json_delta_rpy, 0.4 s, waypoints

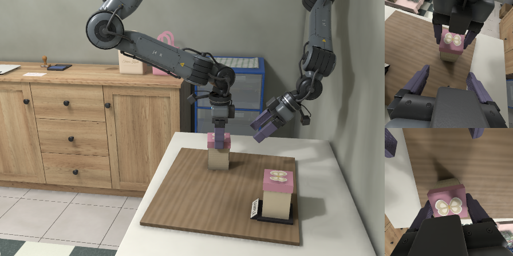R 126 -178 106, 0 0 -100, 47 -88 0, 76. L 232 -121 135, -62 -33 -71, -47 88 0, 90. Base. Camera 635 -1217 619, -47 80 -38, 86 50 0

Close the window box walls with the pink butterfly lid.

{"right": {"position": {"x": -0.5, "y": -0.3, "z": 5.1}, "rotation": {"roll": -0.1, "pitch": 0.1, "yaw": 0.0}, "grip": 0.98}, "left": {"position": {"x": -0.4, "y": -0.3, "z": -0.1}, "rotation": {"roll": -0.1, "pitch": 0.1, "yaw": 0.0}}}
